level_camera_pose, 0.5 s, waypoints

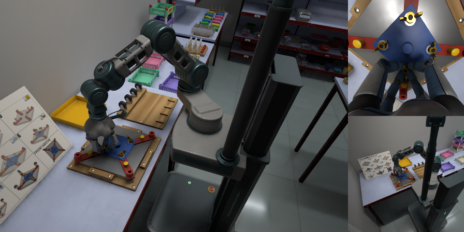R -225 703 629, 0 100 0, -22 0 -98, 15, tips 0 -19 158, 20 0 157, 0 15 159, -16 0 158. Base. Camera 754, 6 63 77, 100 -9 0
R444676407500600500478500402015t500500500i500500500m500500500r500500500 B500500500

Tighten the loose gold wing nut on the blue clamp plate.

R444676407500600500443500418000t500514492i481500489m500479486r522500487
